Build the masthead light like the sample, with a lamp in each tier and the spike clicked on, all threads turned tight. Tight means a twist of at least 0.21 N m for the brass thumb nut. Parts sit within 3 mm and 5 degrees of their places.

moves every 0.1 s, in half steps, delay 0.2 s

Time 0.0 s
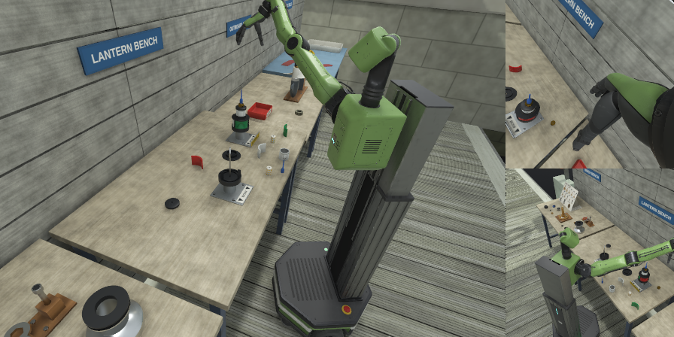C536 R496580621500600500400500492096t515488623i521606624m504606625r487607622e548571574

hold
Rm500498500
Ri498500500m500481499r500489501
Ri496500500m500456485r500458494
Ri495500500m502446462r502437467
Rm502460457r503451448
Ri498500500m502484470r502480458
Rr501497480
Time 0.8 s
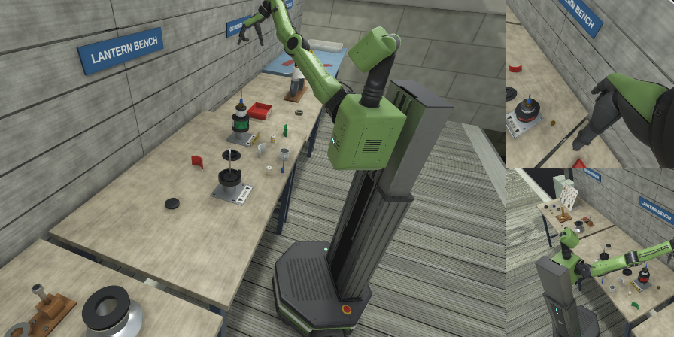C536 R496580621500600500400500492076t515488623i517605624m505552598r489549601e548571574

Rm500499494r500499493
Rm500500496r500500495
Rm500500497 B500500494
B500500479
R503500500 B500500463
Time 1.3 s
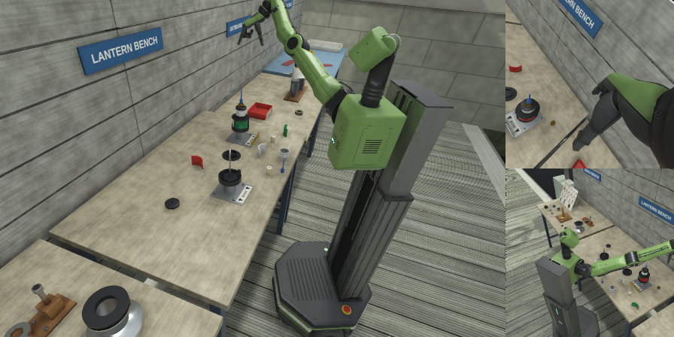C536 R496580621500600500400500493072t515488623i515606624m506544575r490540567e548571574

R507500504 B500500456
B500500463
B500500481
R491498495 B494500496
B482500502
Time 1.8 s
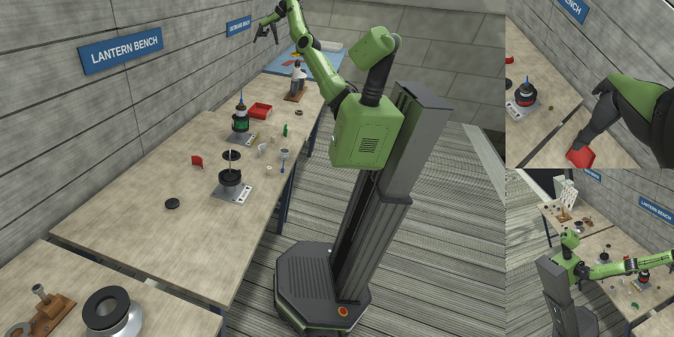C536 R517580635500600500400500505072t515488623i515606624m506544575r490540566e561572580

B467500502
B454500501
B446500500
B442500500
B443500500
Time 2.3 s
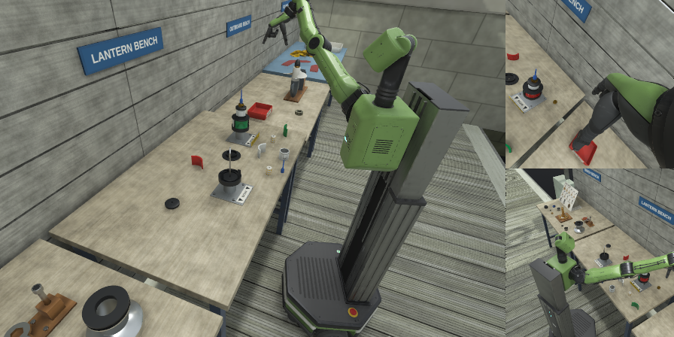C536 R528580633500600500400500505072t515488623i515606624m506544575r490540566e574571580

B449500500
B459500500
B471500500
B485500500
B497500496
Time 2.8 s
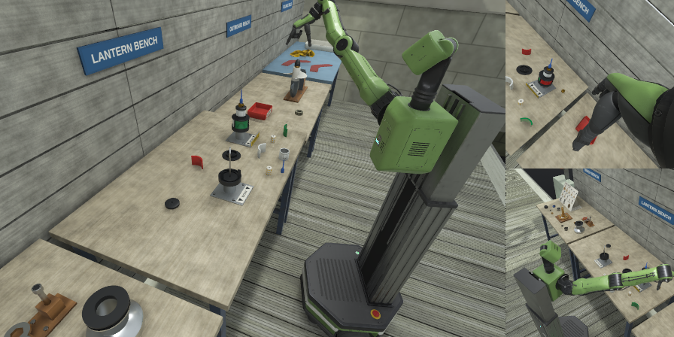C536 R558580632499600500400499505072t515488623i515606624m506544575r490540566e603571579

B501500488
B501500484
B500500489
hold
hold
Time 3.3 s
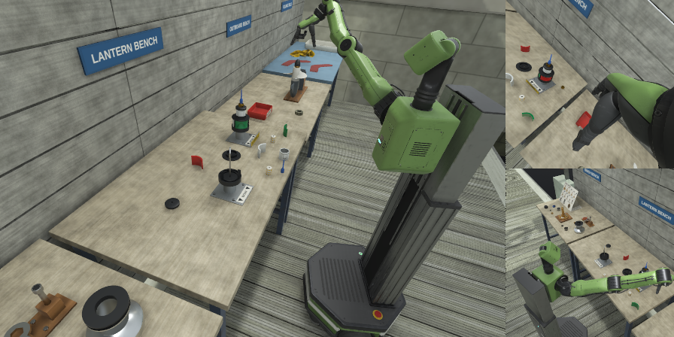C536 R564580634500600500400500508072t515488623i515606624m506544575r490540566e609571580

hold
hold
hold
hold
hold
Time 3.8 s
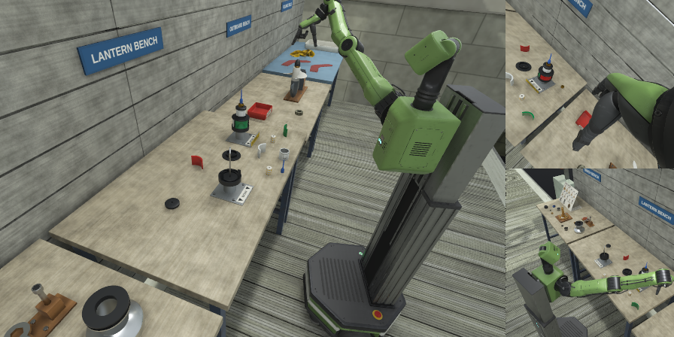C536 R566580635500600500400500508072t515488623i515606624m506544575r490540566e610571580

hold
R487504505506504497500t500508502i500492502
R476510511512510492500t500512501i500489501
R459516514521514489500t500511501i500488501
R448522515527516489500t500511500i500488500
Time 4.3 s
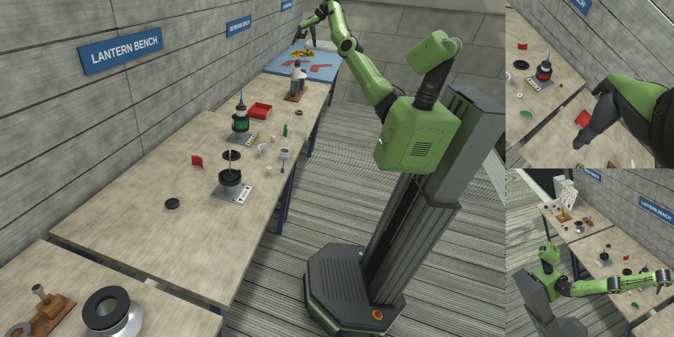C536 R565581636501600503401501511065t515492624i515600625m506544575r490540566e609572580

R441528511528516488500t500511500i500488500
R439532506531514488500t500511500i500488500
R438536499532510489500t500511500i500489500
R433542492534506490500t500510500i500495500
R430552484534504490500t500502500i500499500
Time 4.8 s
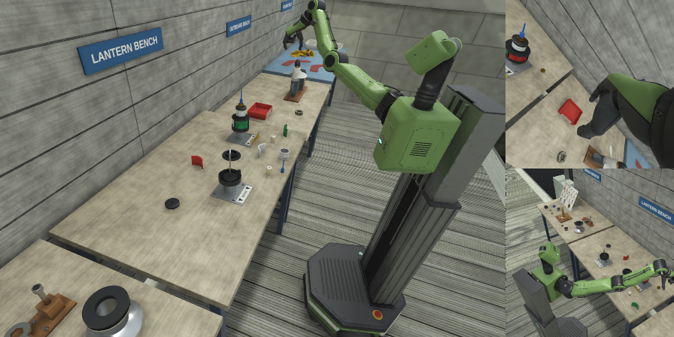C536 R551588640514595527404507525037t515510625i515580625m506544575r490540566e595586578

R430560476534500493500t501511498i501486497m500500498r500500499
R431568466532496495500t500501500i500497500m500500499r501500500
R438574458530494495500t501513498i501488498r500500499
R446578452527490495500t499498500i499505501m500500501r500500501
R454578449523488496500
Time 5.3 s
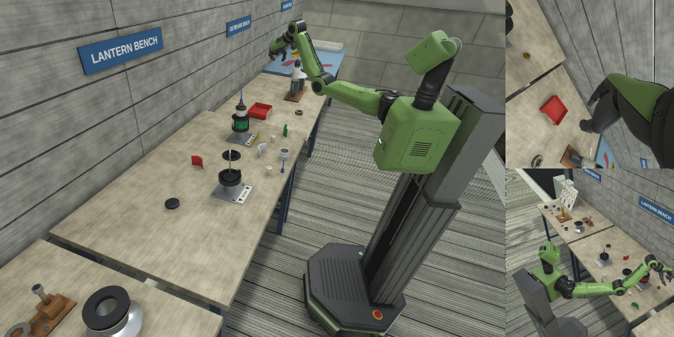C536 R534601635521582553404506529020t516521624i516569624m506544573r490540566e585611574

R460580443520486496500t499494501i499507501
R467580442518484498500
R474582437514484500500
R482582437511484500500
R489580435508484500500
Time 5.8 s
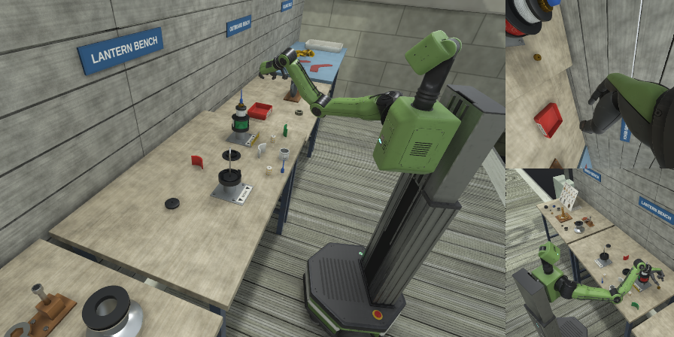C536 R521624620515567573401504517025t515519624i515574625m506544574r490540566e588637570

R495580432508482500500
R502578431506482500500
R507576430504482501500
R512574429501482501500
R520572429500482500500
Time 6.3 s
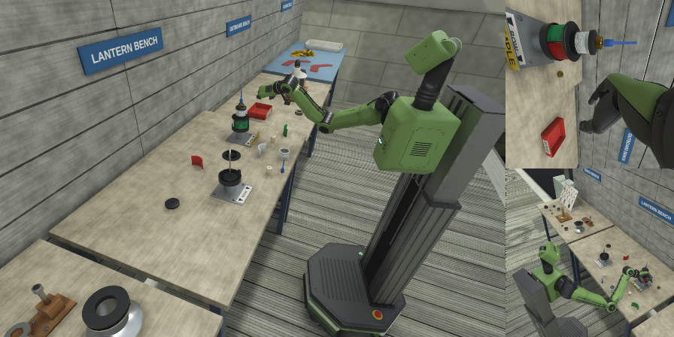C536 R520646603502561580400503501025t515519624i515574625m506544574r490540566e598657565

R527568427499482501500
R531568425497482500500
R536562427496484502500
R540556428496484502500
R536546441494486500500
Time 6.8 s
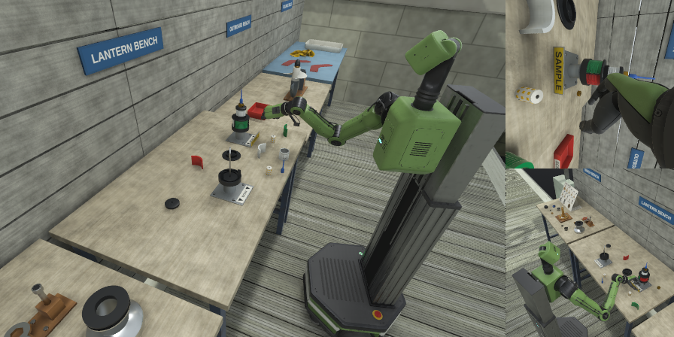C536 R526665583488560579401502484025t515519624i515574625m506544574r490540566e614671560

R528532458494492500500
R513516477497496500500
hold
hold
hold
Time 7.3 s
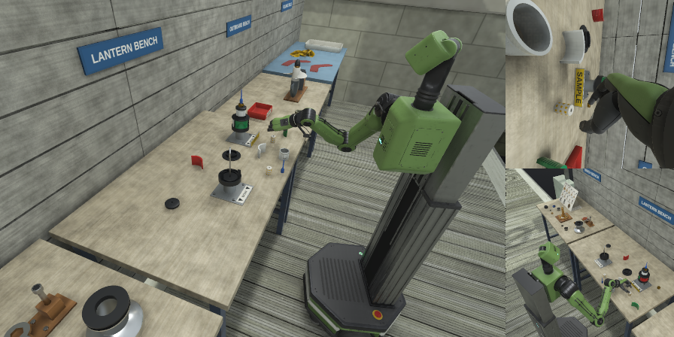C536 R533674571480563575403500475025t515519624i515574625m506544574r490540566e626678557

R500520500500498500500t500502500
R500540503500494500500t500506499i500496499m500500499r500500499
R500546503500494500500t500502500i500498500m500500501
R501538501500494500500t500504500i500497500m500500499
R500528500500496500500t500498500i500500501m500500501
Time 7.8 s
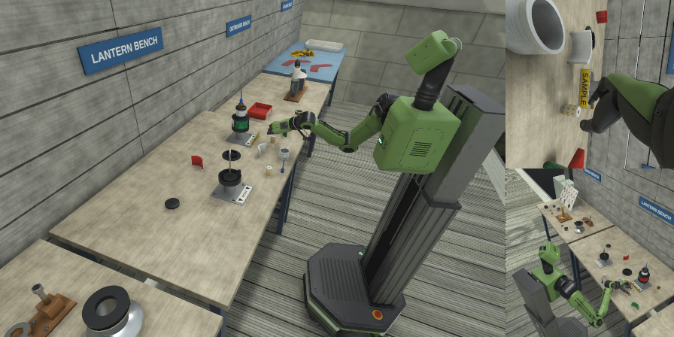C536 R533679572479563575404500473021t515522624i515572625m506544574r490540566e629679556

R500518500r500500501
R501510499500498500500t500498500
hold
hold
hold
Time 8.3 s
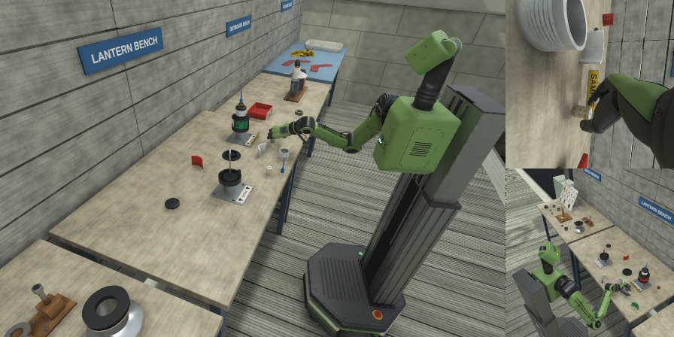C536 R533685572477563574405500470022t515521624i515572626m506543574r490540566e633679556

R499502499t500505500i499493499
hold
R500504500i500494500
Rt500504500i500496500
R500502500i500495500
Rt500504500i501495500
Rt500501500i500498500
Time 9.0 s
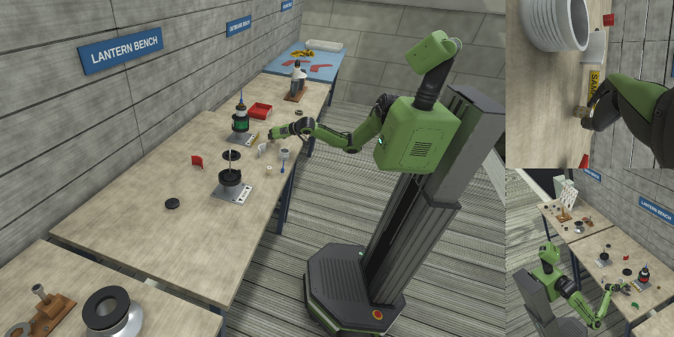C536 R533686572476563574405500470013t515526624i515565626m506543574r490540566e633680556

Rt501505499i501495499m500500499r500500499
Rt501510498i501491497m500500497r500500497
Rt501512497i501489496
Rt501511497m500500497r500500497
Rt501513497i502489497m500500497r500500497
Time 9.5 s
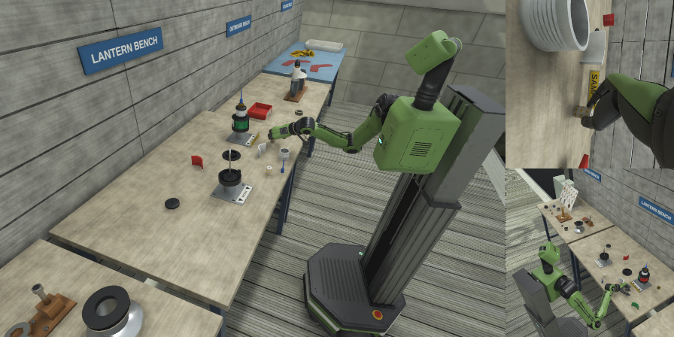C536 R533686572476563574405500470011t515528624i515563626m506544574r490540566e633680556

Rm500500497r500500497
Rm500500497r500500497
R500498500
R500490500m500500497r500501497
R497478500501502501500
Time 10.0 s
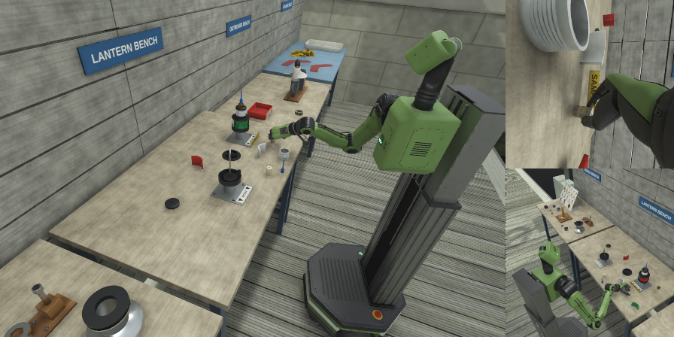C536 R533686572476563574405500470009t515529624i516563626m506544569r490540560e633680556

R494462497503502500500m500500497r500501498
R488452492503502497500
R471444478501500493500t502512497m500501498r500501499
R455442466500496489500
R450442456500492486500
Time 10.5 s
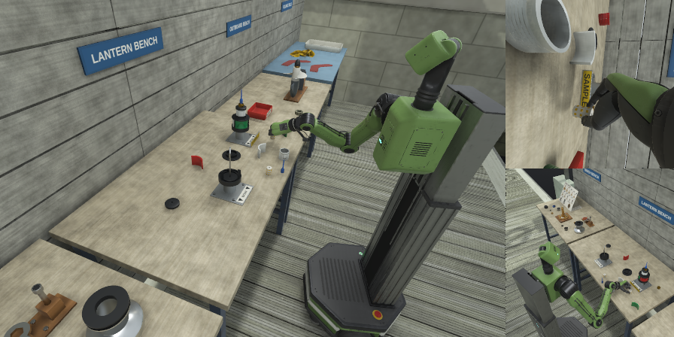C536 R532680572477562575404501471009t515529624i516563626m506544565r490542557e628679555

R453444454498488487500
R466452460498488490500
R479466470498490493500
R490482485
R496494496
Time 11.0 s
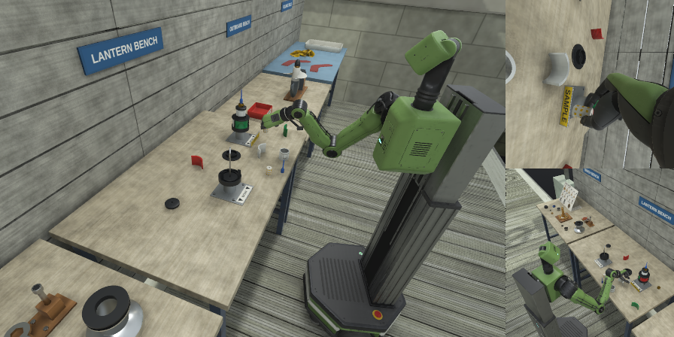C536 R520664561479565573407511464010t516529624i516563626m506545564r490542556e603677542

hold
hold
B500500501
B500500509
B500500525
R500500497 B500500542
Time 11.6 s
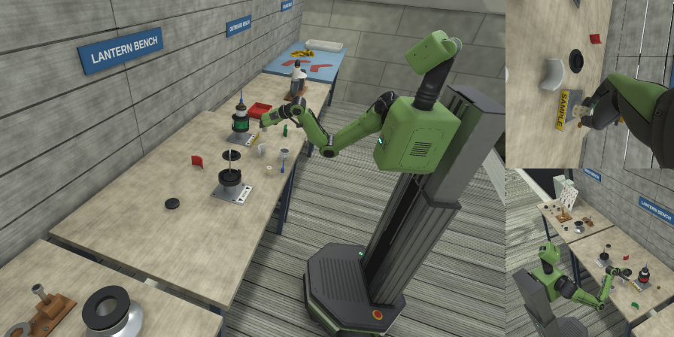C536 R519661559478565572408512462010t516529624i516563626m506545564r490542556e599676540

R498500496 B500500556
B500500564
R499498499 B500500567
B500500563
B500500555
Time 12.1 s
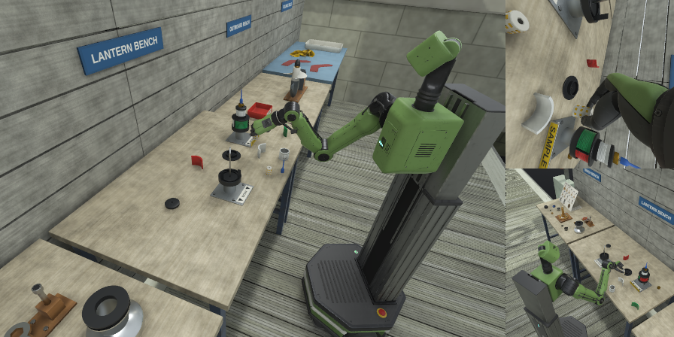C536 R505662535467566568416512447010t516529624i516563626m506545564r490542556e588677529

B500500543
R501500501 B500500528
hold
R503500503
R501500501
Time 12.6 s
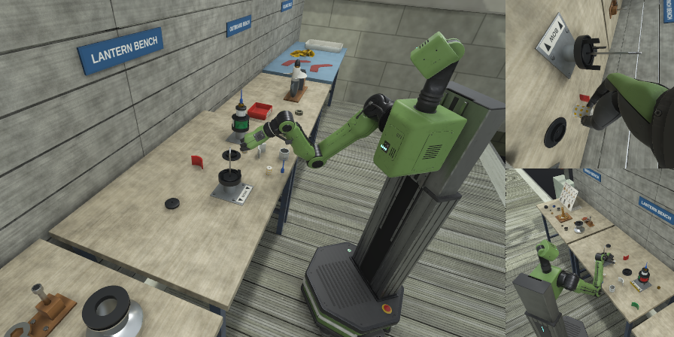C536 R495661506455566560427512433010t516529624i516563626m506545564r490542556e577676516

hold
hold
hold
R492484488499498501500
R482464472496494502500
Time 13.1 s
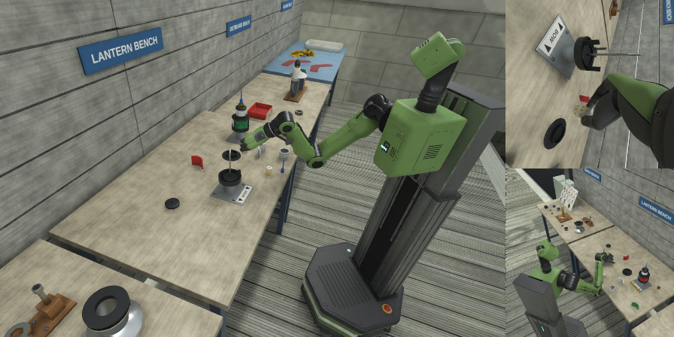C536 R495661506455565561427512433010t516529624i516563626m506545564r490542556e578676516

R474446454496490502500
R473436444496488504500
R472430439495486506500
R475430436495484506500
R479432434497482506500
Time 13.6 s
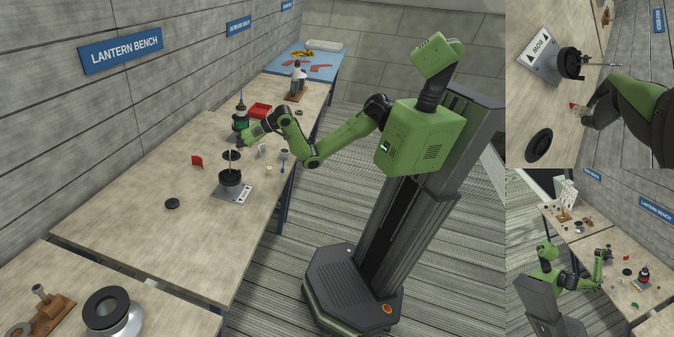C536 R491653499451566556431509429010t516529624i516563626m506545564r490542556e569671507

R482434431497482506500
R485436426496480507500
R488444428497480509500
R491470442499484507500
R496496461499490504500
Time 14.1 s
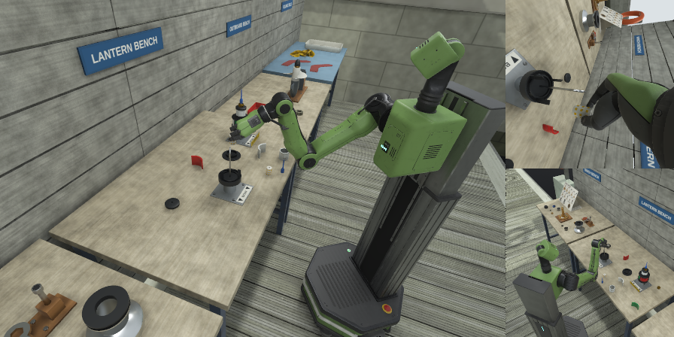C536 R484634481439565545442503418010t516529624i516563626m506545564r490542556e560660491

R499506480
R500504494499498501500
hold
hold
R500502500
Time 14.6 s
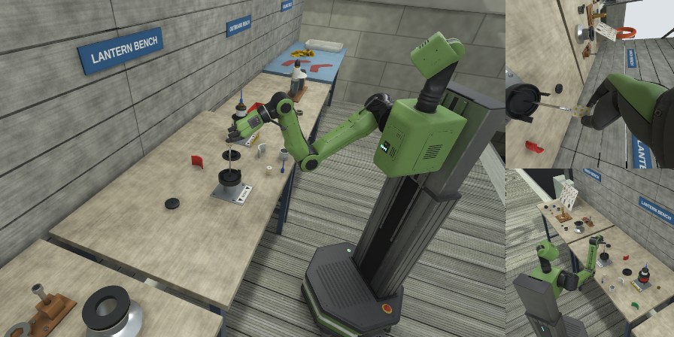C536 R482630469432563538451500413010t516529624i516563626m506545564r490542556e560658484

R500506500501500496500
R500510500
R500510500500500497500
R500510500
R500508500
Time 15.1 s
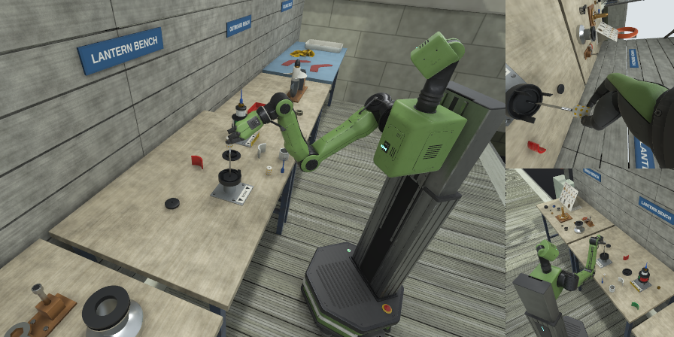C536 R482631469433564538451501413010t516529624i516563626m506545564r490542556e560658484

R500506500
R500504500
hold
hold
hold
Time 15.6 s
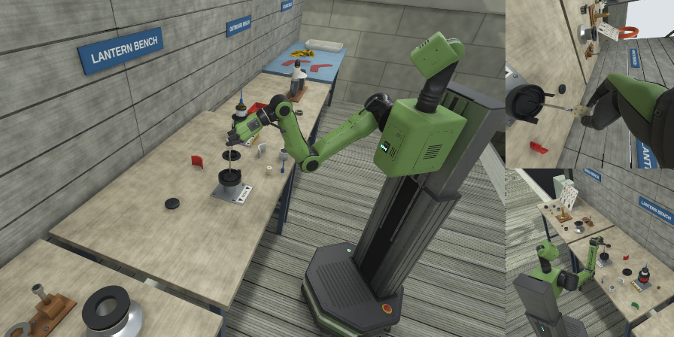C536 R482633469434564538451501413010t515529624i516563626m506545564r490542556e561659485

R500516500
R500538500500500503500
R500570500
R500594500501498501500
R499606499501498501500
R499602499
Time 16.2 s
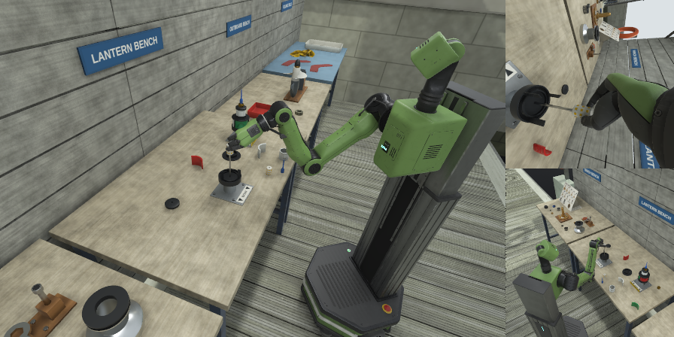C536 R482641469433564538451500413010t516529624i516562626m506545564r490542556e565665486

R500580500
R499554499
R499532499
R500520500
R500512500
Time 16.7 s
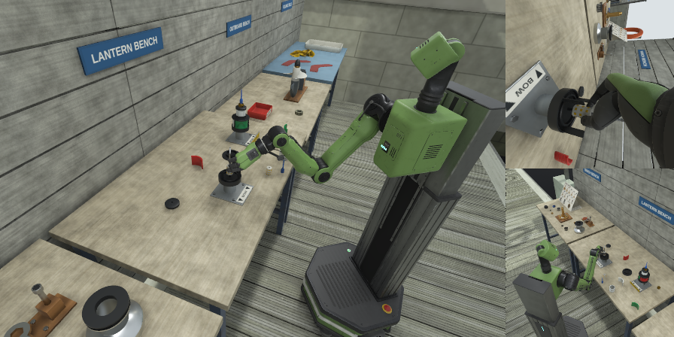C536 R482664469432563538452501412010t516529624i516562626m506545564r490542556e578677489

R499508499
hold
hold
hold
Rt501506499i501494499
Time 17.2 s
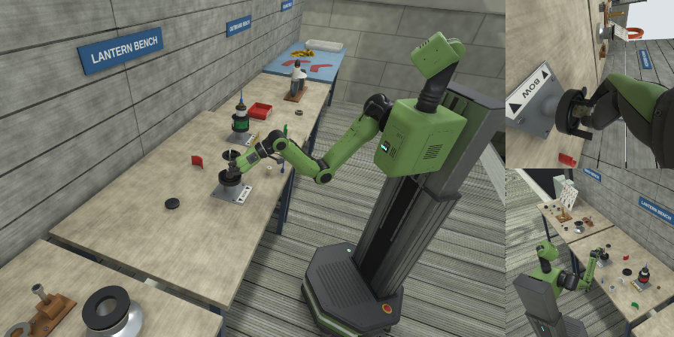C536 R483667469432563538452501412010t516529624i516562626m506545564r490542556e579678490

R500500500t501500500i500500501
Rt500499500i500501500
R501500499t500497500i500502499
R501498499t500496500i500503499
R503496497t500493500i500509500m500500502r500499502
R510488493t500495500m500499505r500499505
R519480488497498500500t499497500i499505500m500498507r500498506
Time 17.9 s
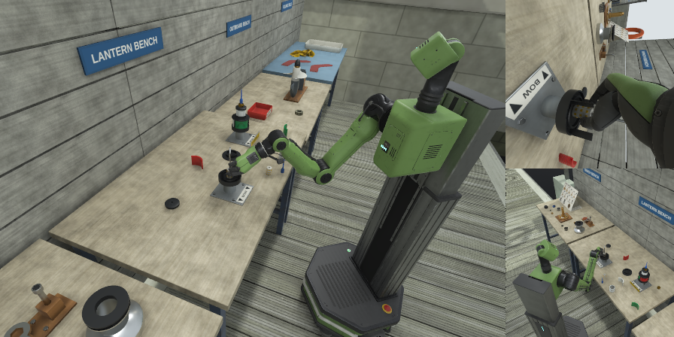C536 R483667469432563538452501412015t516525625i516565625m506545564r490542556e580678489

R533468482496496499500m500499507r500499506
R542460484496496496500m500500505r500499504
R539466511494506492500r500500503
R530478544491518486500m500500502
R518488566491526483500
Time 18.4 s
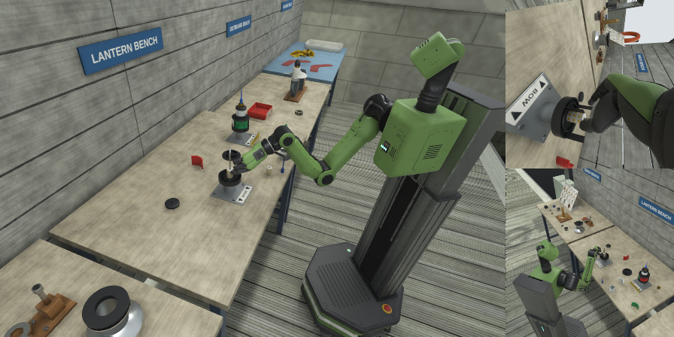C536 R489660466432565534454499411023t515520625i515573626m506543572r490540564e580678486

R511492573491530483500
R510492572491532486500
R509490569491532486500
R514490567491532489500
R514488567493534490500
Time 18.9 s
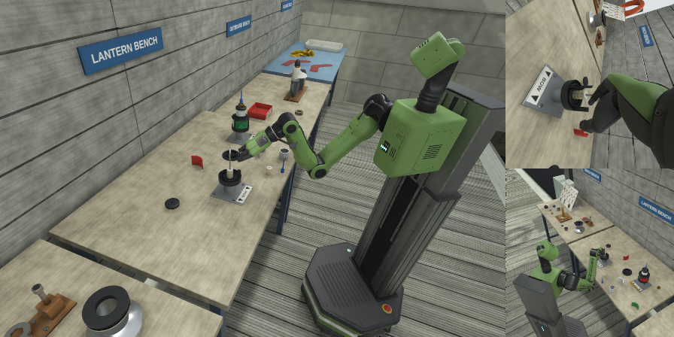C536 R495657480448575541437499422023t515520625i515573626m507543574r490540566e574675497

R515486566493534490500
R515484560491534492500
R514486549494528495500
R511488535497518497500
R505494518499510499500
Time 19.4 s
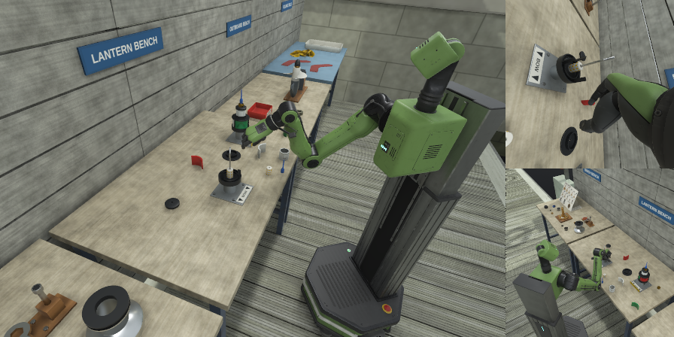C536 R500654498470583547416501446023t515520625i515573626m507543574r490540566e569671510

hold
R500500500
hold
Rt500497500i502495500m499498499r500500497
Ri502498501m499501503
Ri502495499m500501503
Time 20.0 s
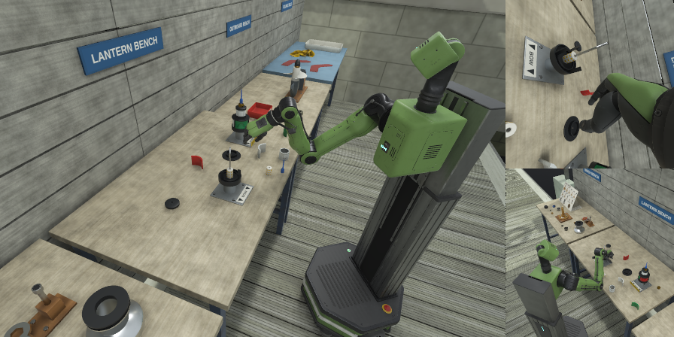C536 R502652504478585548410501456023t515520625i515573626m507543574r490540566e568669513

Ri502495499m500501503r500499498
Ri502495499m500500502
Ri502495499
Ri502495499m500499502r500499498
Ri501495499
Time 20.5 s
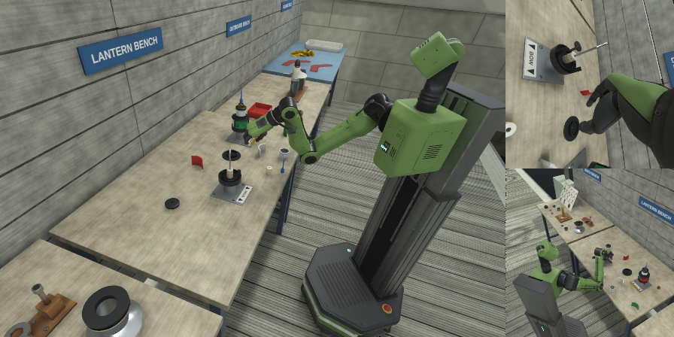C536 R502652504477585548410501456022t515517625i518566625m506543577r490540562e568669513

Ri501495499
Ri501495498m500499502r500499498
Ri501495498
Ri501495498
R500500500i500496499m500500502
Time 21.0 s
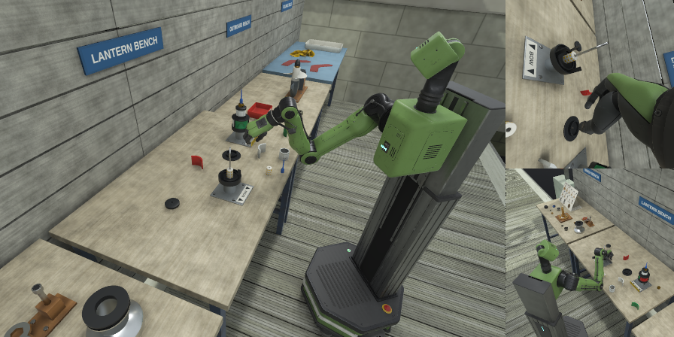C536 R502652504477585548410501456018t515517625i521558623m506542580r490538560e568669513

R500498500i500497499
R500490500i500497499m500499502e500490500
R500474500i500497499e501474501
R500460500i500497499m500499501e501460501
R501456499i500497499m500500502e501458501
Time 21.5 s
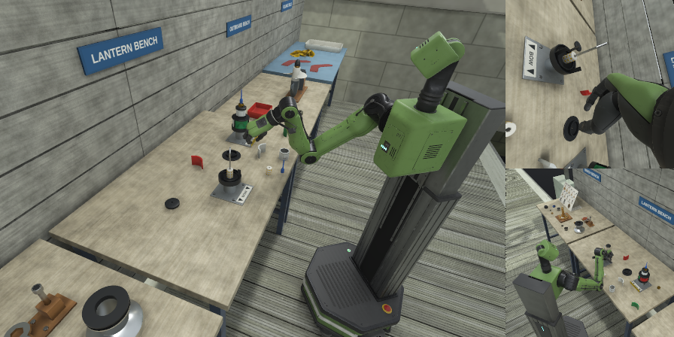C536 R502651504477585548410501456014t515517625i521552621m506541583r490538558e568668513

R501464499i500497499m500500502e501464501
R500480500i499497499e501480501
Ri499497499m500499501
Ri499497499m500499501
Ri500497499m500499501
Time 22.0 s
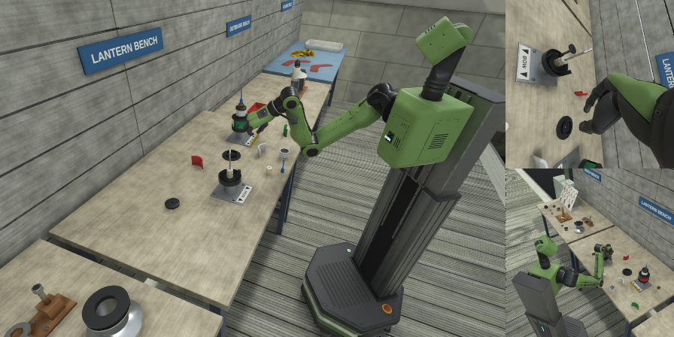C536 R502642504477585548410501456012t515517625i521547619m506540585r490538558e568659513

Rm500500502
Rm500500502
B500500496
Rt500499500m500500502 B500500484
B500500468
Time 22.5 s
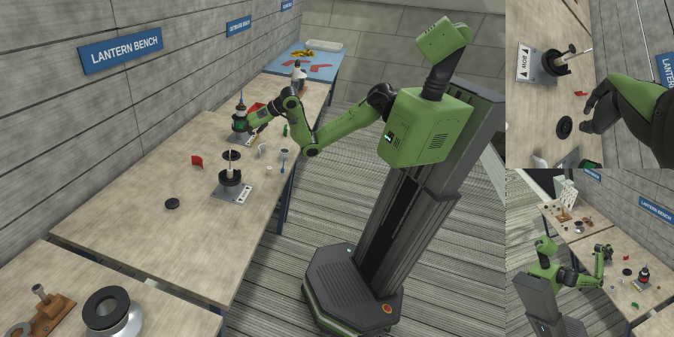C536 R502642504477585548410501456009t515517625i521543618m506540588r490538558e568659513

B500500453
R502500504m500500501 B500500442
B500500434
Rm500499501 B500500430
Rm500499501 B500500430
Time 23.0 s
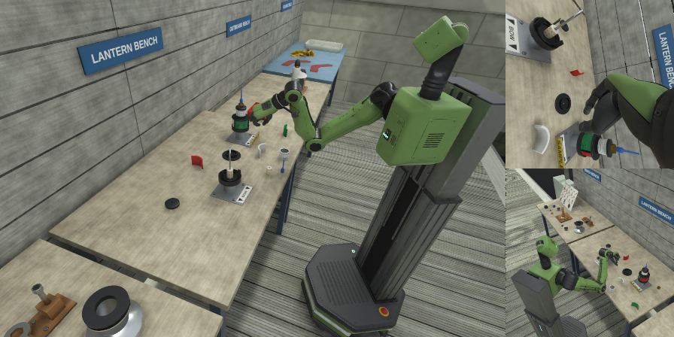C536 R510642528486584552404501471010t515516625i521543618m506539590r490538558e575659525

Rm500500501 B500500433
Rm500500502 B500500440
B500500451
B500500465
Rm500500502 B500500481
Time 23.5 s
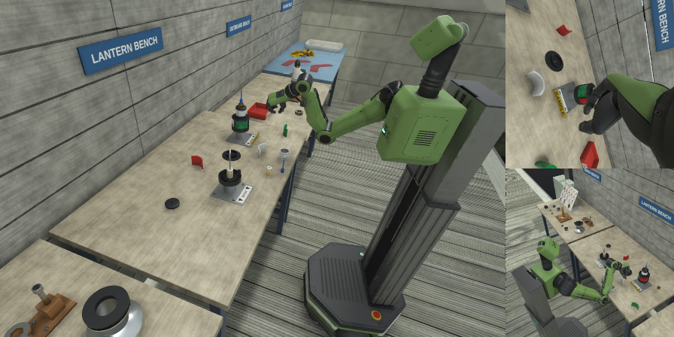C536 R530642562499585553400501495010t515516625i521543618m506539592r490538558e593659543

R499500499
R497500497
Rm500500502
hold
hold
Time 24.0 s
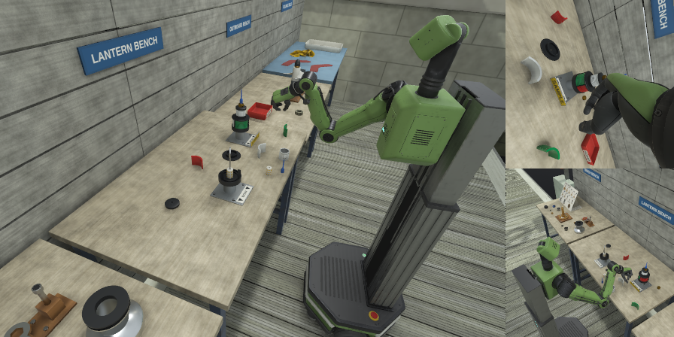C536 R534642568501585553400501500010t515516625i521543618m506539595r490538558e598659547

R499512513497506497500t500501500m500501507
R498526526494514495500
R500540541491522492500m499501507
R503548552490526490500m499501507
R506550555490530490500m500502507
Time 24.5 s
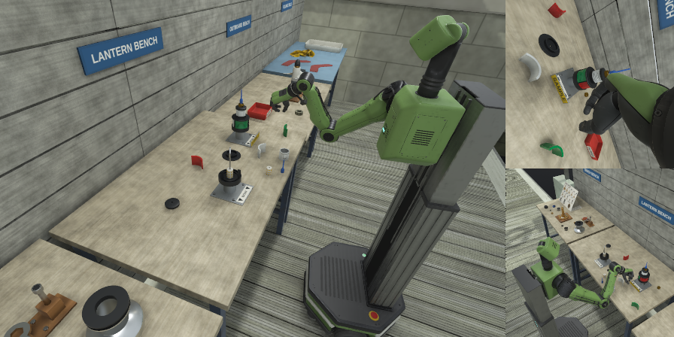C536 R534645570505586551400503505009t515517625i521543618m506539602r490538558e599659548

R510550556491530492500m500502507
R515550555491530492500m500502505
R518550557493530493500
R522548559494530492500
R526548557494530492500
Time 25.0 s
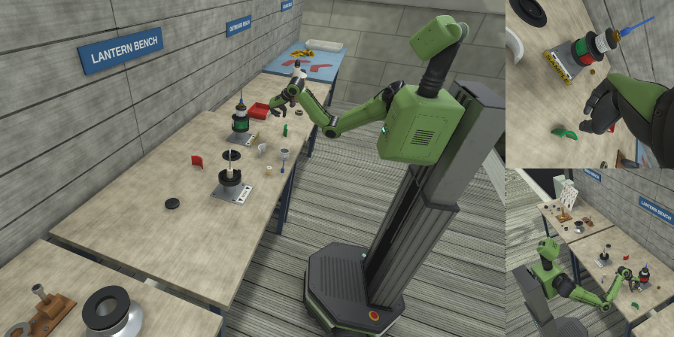C536 R538660586527589537407514534010t515517625i521543618m505542613r490538558e603658555

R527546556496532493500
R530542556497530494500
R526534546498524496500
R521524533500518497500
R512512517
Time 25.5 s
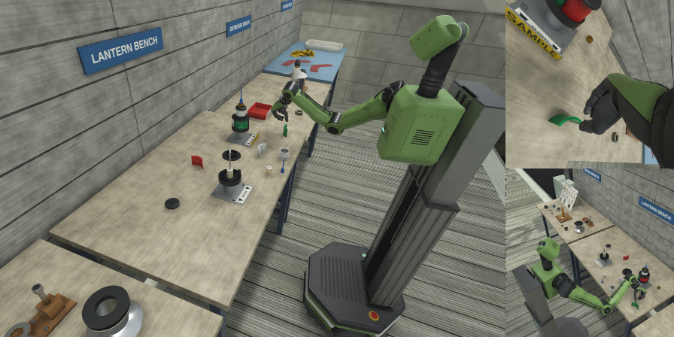C536 R546672601542588523421522558010t515517625i520543618m505543614r490538558e608656561

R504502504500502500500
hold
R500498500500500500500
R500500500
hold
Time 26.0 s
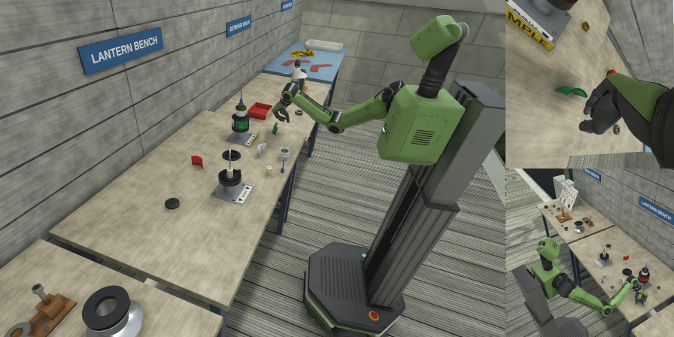C536 R548675604544588520425523562010t515517625i520543618m505543614r490538558e610655563

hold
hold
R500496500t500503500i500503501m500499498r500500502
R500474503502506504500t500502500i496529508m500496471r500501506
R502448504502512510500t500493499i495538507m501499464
